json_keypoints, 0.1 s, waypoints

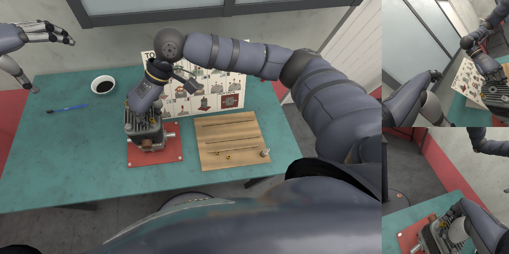R 394 24 264, 0 -1 -100, -38 93 0, 10, tips 15 29 124, 15 65 125, 7 43 70, -10 39 62, -22 40 56. L 500 202 423, 21 -37 -91, -45 79 -42, 96, tips 15 23 117, 21 -116 117, 4 -117 119, -12 -118 115, -28 -114 94. Base. Head -16 63. Camera 111 -17 732, 43 -12 -89, -27 -96 0
{"right": {"points": [394.7, 24.9, 384.5, 399.7, 10.4, 264.5, 388.5, 37.9, 264.4], "thumb": [14.8, 29.2, 124.5], "index": [15.0, 64.5, 125.3], "middle": [6.8, 43.2, 69.9], "ring": [-9.5, 39.5, 62.5], "little": [-21.5, 40.2, 56.1]}, "left": {"points": [474.6, 245.4, 531.9, 473.3, 247.1, 398.7, 526.0, 156.0, 447.5], "thumb": [15.2, 23.3, 117.0], "index": [20.9, -116.2, 117.5], "middle": [4.0, -117.3, 118.6], "ring": [-12.0, -117.7, 114.6], "little": [-28.0, -114.4, 94.5]}, "base": [0.0, 0.0, 0.000], "head": [-0.277, 1.102]}

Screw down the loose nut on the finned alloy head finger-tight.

{"right": {"points": [395.3, 15.4, 386.8, 400.5, 2.2, 266.8, 389.5, 29.3, 266.9], "thumb": [15.6, 28.2, 124.5], "index": [14.7, 64.0, 125.8], "middle": [6.2, 43.2, 72.6], "ring": [-9.5, 39.6, 64.6], "little": [-21.5, 40.2, 57.6]}, "left": {"points": [475.4, 245.4, 532.3, 474.2, 247.2, 399.0, 526.1, 155.6, 447.8], "thumb": [15.7, 23.2, 116.9], "middle": [4.0, -118.2, 119.0], "little": [-28.6, -114.8, 94.5]}, "base": [0.1, 0.0, 0.000], "head": [-0.294, 1.102]}
